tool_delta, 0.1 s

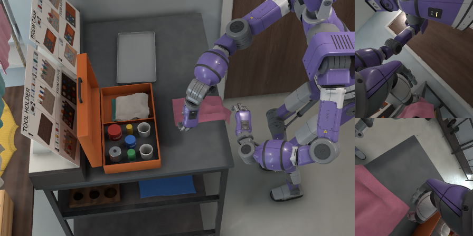R 5 1659 1192, -38 76 53, 10 60 -80, 24, tips 15 27 124, 21 66 126, 4 66 126, -12 66 122. L 232 1672 1221, -20 60 77, -6 78 -63, 24, tips 15 -27 124, 21 -66 125, 4 -66 125, -13 -67 122. Base. Camera 2507, -1 81 58, 100 2 0

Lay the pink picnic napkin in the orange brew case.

R505494500498498494501t500499500i500501500m500502500r500501500 L501500498492498501502t500502500i500498500m500498500r500498500
